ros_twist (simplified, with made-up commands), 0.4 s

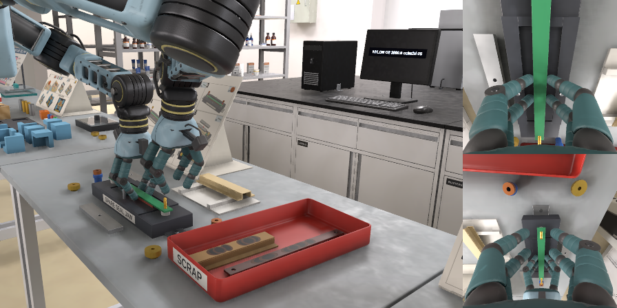R 355 -148 958, 0 21 -98, -100 1 0, 31, tips 19 -23 131, 19 24 131, -19 23 131, -19 -23 131. L 353 -3 896, 0 0 -100, 100 0 0, 18, tips 18 17 131, 19 -17 131, -19 -17 131, -19 17 131. Base. Camera -53 -843 1232, 60 75 -27, 78 -62 0

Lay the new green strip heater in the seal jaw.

right_twist: {linear: {x: 0.041, y: -0.038, z: -0.028}, angular: {x: -0.10, y: 0.01, z: 0.00}}
right_gripper: {position: 0.030}
right_thumb: {thumb_x: 0.000, thumb_y: 0.000, thumb_z: 0.000}
right_index: {index_x: 0.000, index_y: 0.000, index_z: 0.000}
right_middle: {middle_x: 0.000, middle_y: 0.000, middle_z: 0.000}
right_ring: {ring_x: 0.000, ring_y: 0.000, ring_z: 0.000}
left_twist: {linear: {x: -0.001, y: 0.013, z: 0.058}, angular: {x: 0.00, y: 0.00, z: 0.00}}
left_gripper: {position: 0.027}
left_thumb: {thumb_x: 0.000, thumb_y: 0.010, thumb_z: 0.001}
left_index: {index_x: 0.000, index_y: -0.014, index_z: 0.001}
left_middle: {middle_x: 0.000, middle_y: -0.014, middle_z: 0.001}
left_ring: {ring_x: 0.000, ring_y: 0.011, ring_z: 0.001}
cmd_vel: {linear: {x: 0.000, y: 0.000}, angular: {z: 0.000}}
